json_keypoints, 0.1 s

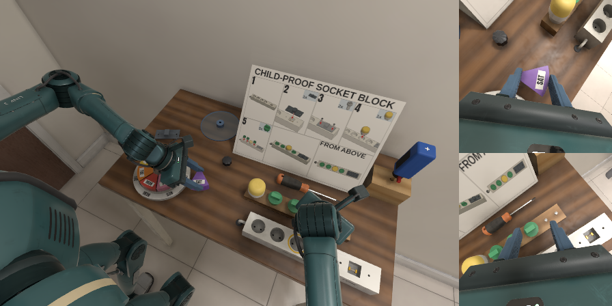R 518 -423 124, 58 -11 -81, -18 -98 1, 54. L 417 -78 72, 36 -45 -82, -78 -63 0, 50. Base. Camera 202 -364 692, 45 35 -82, 60 -80 -1
{"right": {"points": [449.4, -409.1, 220.9, 525.2, -386.4, 123.4, 511.8, -459.0, 124.0]}, "left": {"points": [374.0, -24.2, 170.1, 389.9, -100.1, 72.0, 444.8, -56.1, 72.1]}, "base": [0.0, 0.0, 0.000]}

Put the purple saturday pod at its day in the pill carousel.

{"left": {"points": [363.4, -19.4, 174.8, 399.6, -87.3, 76.7, 439.3, -32.3, 76.8]}, "base": [-0.1, -0.1, 0.000]}
